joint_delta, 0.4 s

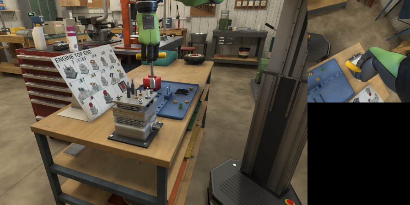R joints 60 -2 39 -99 -60, 632 -167 1114, -29 -52 -81, 37 72 -59, 15, tips 15 33 123, 21 62 125, 4 63 124, -12 61 122. Torso joints 924. Base. Camera 995 399 1240, -50 -76 -42, -84 55 -1

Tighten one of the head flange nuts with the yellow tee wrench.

R498501506496499485t501516494i499488495m500496498r500497499 B500500500
